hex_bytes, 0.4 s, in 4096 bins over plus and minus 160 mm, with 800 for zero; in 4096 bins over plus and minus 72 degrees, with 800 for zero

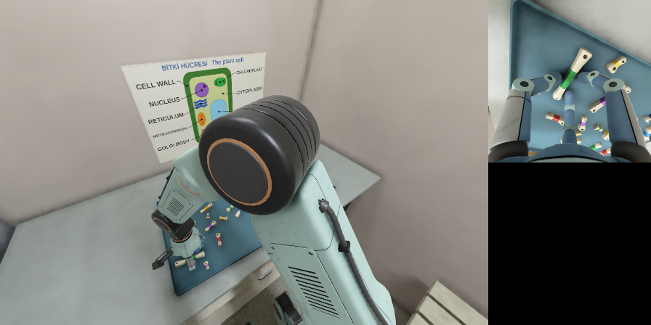R -181 627 251, 0 100 0, -38 0 93, 30, tips 0 -24 147, 20 12 147, -20 11 146. Base. Camera 646, 0 64 77, 100 0 0

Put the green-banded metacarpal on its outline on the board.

8017FE7F2800800800D7A80083B7EB7B87D97E98377DD7DC800800800
